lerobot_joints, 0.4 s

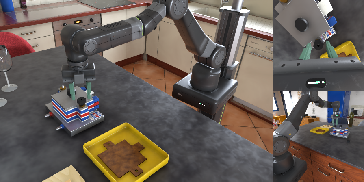R joints 10 56 38 0 85 117, 725 -190 136, 0 -1 -100, -79 61 0, 44. Torso joints 529. Base. Camera 1164 431 628, -66 -54 -53, -65 76 4
{"j1.pos": 10.5, "j2.pos": 56.3, "j3.pos": 38.3, "j4.pos": -0.3, "j5.pos": 85.2, "j6.pos": 117.3, "grip.pos": 40, "t1.pos": 528.8, "forward.pos": 0.0, "left.pos": 0.0, "turn_left.pos": 0.0}

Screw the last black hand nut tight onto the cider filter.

{"j1.pos": 16.8, "j2.pos": 50.7, "j3.pos": 45.7, "j4.pos": -0.2, "j5.pos": 83.2, "j6.pos": 84.1, "grip.pos": 40, "t1.pos": 528.7, "forward.pos": 0.0, "left.pos": -0.1, "turn_left.pos": 0.0}
